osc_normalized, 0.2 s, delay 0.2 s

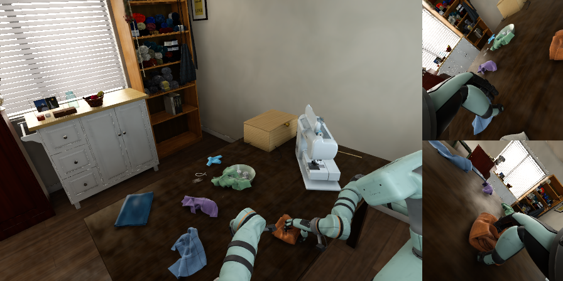R 501 10 21, 28 6 -96, 94 20 29, 50, tips 13 8 104, 18 71 105, 4 70 105. L 530 270 153, 0 0 -100, -98 18 0, 19, tips 12 -23 104, 18 -55 106, 3 -55 105. Base. Camera 84 600 845, 77 -44 -47, -54 -84 -8

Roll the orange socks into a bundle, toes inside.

[0.012, 0.002, 0.008, 0.000, 0.000, 0.000, -0.02, 0.000, 0.020, -0.004, -0.003, -0.028, 0.000, 0.000, -0.025, -0.006, 0.000, 0.000, 0.000, 0.000, 0.000, 0.000, 0.53, 0.000, 0.000, 0.000, 0.000, 0.000, 0.000, 0.000, 0.000, 0.000, 0.000, 0.000, 0.000]
